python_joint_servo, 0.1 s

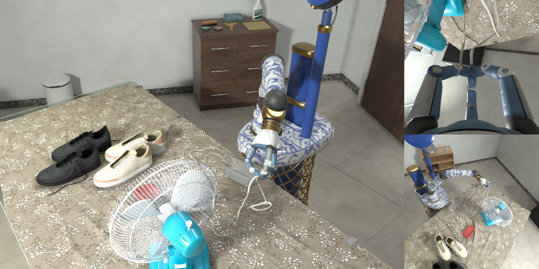R joints -40 32 8 61 -17 44 -63, 589 471 372, 58 39 -71, -47 88 11, 0, tips 0 -8 134, 6 5 134, -7 4 134. Torso joints 467. Camera 1307 1118 1154, -50 -67 -55, -80 60 0
arm.servo_j([-0.695, 0.560, 0.133, 1.072, -0.289, 0.761, -1.106])
arm.gripper.move(0.000)
arm.move_thumb(0.000, -0.008, 0.134)
arm.move_index(0.006, 0.005, 0.134)
arm.move_middle(-0.007, 0.004, 0.134)
torso.move(0.467)

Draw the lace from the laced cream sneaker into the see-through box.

arm.move_thumb(0.000, 0.000, 0.127)
arm.move_index(-0.004, -0.002, 0.125)
arm.move_middle(0.003, -0.002, 0.125)
